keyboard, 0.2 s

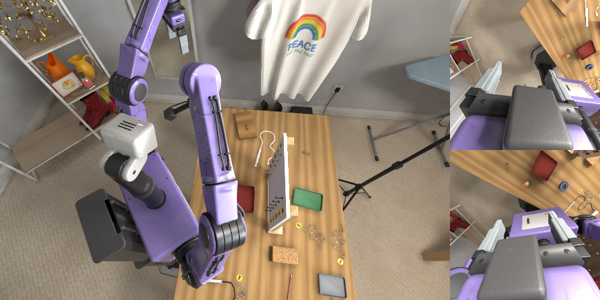R -56 568 357, 0 100 0, 54 0 -84, 94. L -177 540 737, 0 100 0, 54 0 -84, 94. Base. Camera 1831, 0 89 46, 100 0 0

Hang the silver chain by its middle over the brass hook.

R> d1 s1 L> d1 w1 B 10 0 0.7
